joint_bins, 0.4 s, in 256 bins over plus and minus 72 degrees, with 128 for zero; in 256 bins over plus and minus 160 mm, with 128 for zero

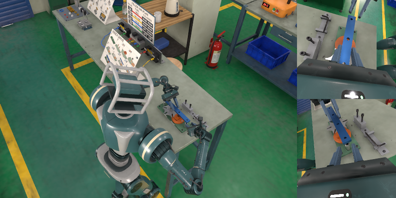R joints 15 41 -24 110 -100 58 -43, 456 -123 90, 32 78 -54, 92 -38 0, 32. L joints 48 28 -49 85 -90 77 -58, 489 40 99, -9 -70 -71, -99 12 1, 29. Torso joints 449. Base. Camera -449 -679 1467, 46 49 -74, 74 -67 1

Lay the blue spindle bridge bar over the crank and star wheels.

128 128 128 128 128 128 128 74 127 127 127 126 128 127 126 0 128 128 128 128
